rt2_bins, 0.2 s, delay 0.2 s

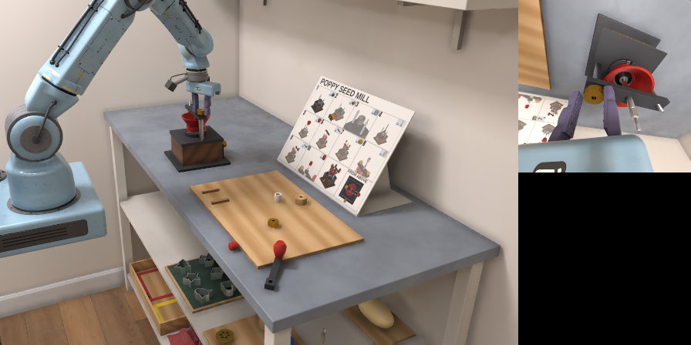R 528 194 182, -1 -1 -100, -48 87 0, 33. Camera 16 -1249 644, 41 82 -40, 90 -44 2

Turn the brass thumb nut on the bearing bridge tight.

0 126 124 128 128 128 212 137
